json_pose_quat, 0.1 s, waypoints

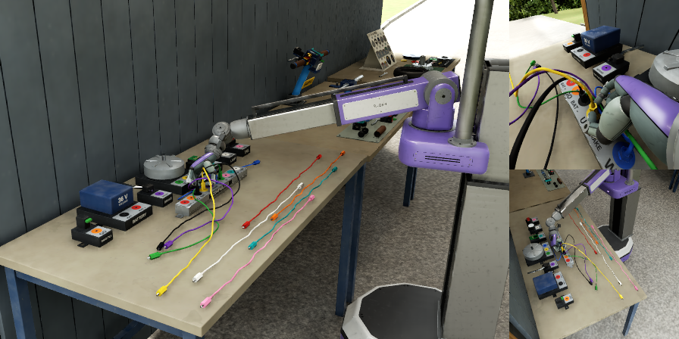R 788 352 42, -41 55 -73, 87 48 -13, 1, tips 18 32 104, 19 63 104, 7 34 77, -8 29 70, -18 31 64. Base. Camera 110 1986 805, 27 -89 -37, -96 -29 1
{"arm": {"position": [0.788, 0.352, 0.042], "rotation": [0.343, -0.491, -0.789, -0.133], "gripper": 0.001, "thumb": [0.018, 0.032, 0.104], "index": [0.019, 0.063, 0.104], "middle": [0.007, 0.034, 0.077], "ring": [-0.008, 0.029, 0.070], "little": [-0.018, 0.031, 0.064]}, "base": [0.000, 0.000, 0.000]}

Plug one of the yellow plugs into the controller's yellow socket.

{"arm": {"position": [0.787, 0.352, 0.039], "rotation": [0.344, -0.492, -0.788, -0.135], "gripper": 0.013, "thumb": [0.017, 0.024, 0.105], "index": [0.017, 0.070, 0.105], "middle": [0.007, 0.037, 0.086], "ring": [-0.008, 0.030, 0.074], "little": [-0.018, 0.032, 0.070]}}
